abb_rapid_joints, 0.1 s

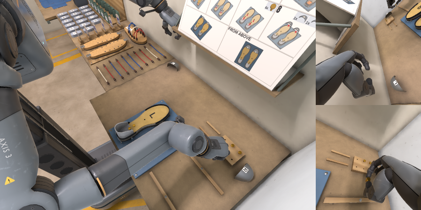R joints -20 45 -8 104 15 -46 44, 448 -460 929, 1 0 -100, 94 -35 1, 1, tips 17 33 107, 25 57 109, 6 44 68, -13 42 61. L joints 65 51 -79 90 78 -32 -18, 652 78 1057, 21 5 -98, -37 93 -3, 12, tips 17 -26 107, 26 -66 109, 6 -44 75, -13 -40 66. Torso joints 859. Base. Camera 199 -577 1529, 27 54 -79, 86 -51 -6
T_ROB_R: MoveAbsJ [-19.8,45.2,-8.2,104.1,14.7,-45.5,44.1], vmax, fine, tool0;
T_ROB_R: g_MoveTo 1.4;
T_ROB_R: Set_thumb [16.7,32.6,107.2];
T_ROB_R: Set_index [24.8,56.9,108.9];
T_ROB_R: Set_middle [5.6,44.2,68.2];
T_ROB_R: Set_ring [-13.3,41.5,60.8];
T_ROB_L: MoveAbsJ [64.6,50.5,-79.1,90.3,78.1,-32.3,-17.6], vmax, fine, tool0;
T_ROB_L: g_MoveTo 12.2;
T_ROB_L: Set_thumb [17.4,-26.4,107.3];
T_ROB_L: Set_index [25.7,-66.4,109.1];
T_ROB_L: Set_middle [5.6,-43.8,74.6];
T_ROB_L: Set_ring [-13.1,-40.4,66.2];
Set_torso [859.1];
Set_base [0.0,0.0,0.0];

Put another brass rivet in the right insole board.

T_ROB_R: MoveAbsJ [-28.6,45.2,-7.3,113.5,12.2,-45.3,43.8], vmax, fine, tool0;
T_ROB_R: g_MoveTo 0.1;
T_ROB_R: Set_thumb [18.1,35.6,106.3];
T_ROB_R: Set_index [24.9,54.4,107.8];
T_ROB_R: Set_middle [5.6,44.2,68.3];
T_ROB_R: Set_ring [-13.2,41.4,60.2];
T_ROB_L: MoveAbsJ [64.6,50.6,-79.0,90.4,78.0,-32.2,-17.5], vmax, fine, tool0;
T_ROB_L: g_MoveTo 12.4;
T_ROB_L: Set_thumb [17.4,-26.6,107.3];
T_ROB_L: Set_index [25.9,-66.7,109.0];
T_ROB_L: Set_middle [5.6,-43.8,74.7];
T_ROB_L: Set_ring [-13.2,-40.4,66.3];
Set_base [0.1,0.0,0.0];
